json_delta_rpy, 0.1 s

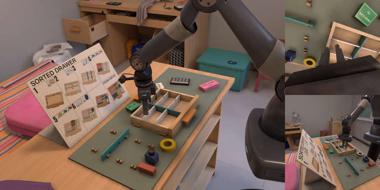R 558 -75 91, -1 0 -100, 30 -95 0, 20. Base. Camera 284 801 741, 26 -81 -53, -96 -26 -7

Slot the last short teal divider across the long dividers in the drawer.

{"arm": {"position": {"x": 14.3, "y": 26.0, "z": -0.2}, "rotation": {"roll": 0.1, "pitch": -0.1, "yaw": 9.5}}}
